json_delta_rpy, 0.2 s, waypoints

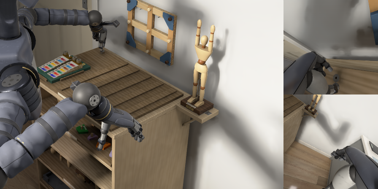R 341 -360 257, 0 0 -100, 94 34 0, 96, tips 15 -12 123, 21 106 124, 4 106 125, -13 107 122, -28 104 102. L 460 676 54, 0 0 -100, -36 -93 0, 20, tips 15 -23 124, 15 -71 125, 6 -44 74, -10 -40 66, -21 -39 59. Base. Camera 126 -1454 1109, 21 82 -53, 97 -23 4

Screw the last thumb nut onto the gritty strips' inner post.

{"right": {"position": {"x": -0.1, "y": 0.4, "z": 0.2}}, "left": {"position": {"x": 0.0, "y": 0.6, "z": -0.1}, "rotation": {"roll": 0.1, "pitch": -0.1, "yaw": -0.1}, "thumb": {"thumb_x": 0.1, "thumb_y": 0.1, "thumb_z": 0.0}, "index": {"index_x": -0.1, "index_y": -0.1, "index_z": 0.0}, "middle": {"middle_x": -0.1, "middle_y": -0.2, "middle_z": -0.6}, "ring": {"ring_x": 0.0, "ring_y": -0.1, "ring_z": -0.4}, "little": {"little_x": 0.2, "little_y": 0.1, "little_z": 0.0}}, "base": {"forward": 0.0, "left": -0.1, "turn_left": 0.0}}
